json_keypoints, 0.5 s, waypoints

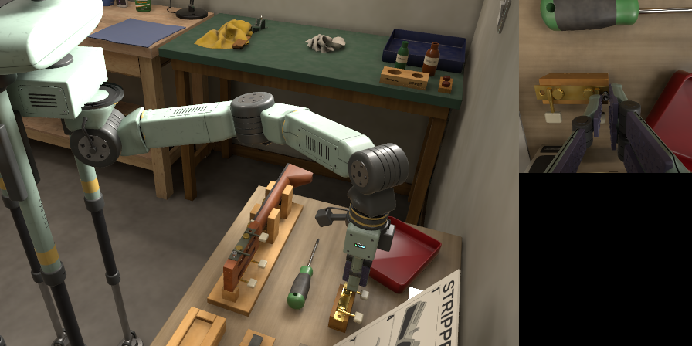R 785 -301 58, 0 0 -100, 32 95 0, 8. Base. Camera 626 -892 689, -3 82 -57, 100 5 3
{"arm": {"points": [785.5, -300.9, 177.6, 781.0, -314.1, 57.6, 789.7, -287.9, 57.5]}, "base": [0.0, 0.0, 0.000]}

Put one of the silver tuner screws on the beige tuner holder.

{"arm": {"points": [784.5, -301.0, 177.6, 778.2, -319.5, 57.6, 790.5, -282.7, 57.5]}}
